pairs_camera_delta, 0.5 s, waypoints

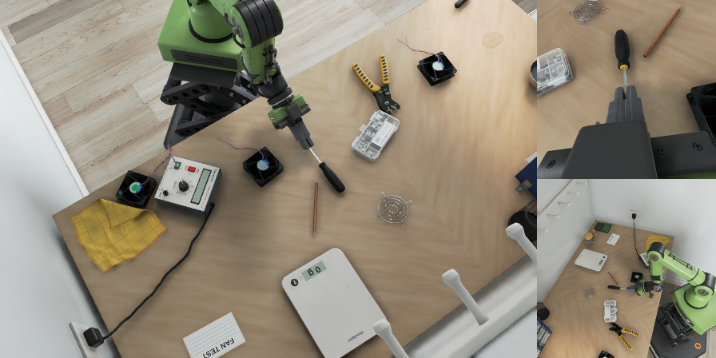R 102 -94 1244, 51 83 24, -81 55 -21, 3. Camera 1148, -3 -40 -92

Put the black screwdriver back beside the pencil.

position x=-1 y=+8 z=+18 rotation rx=+0.3 ry=-0.2 rz=-0.1 grip=+21
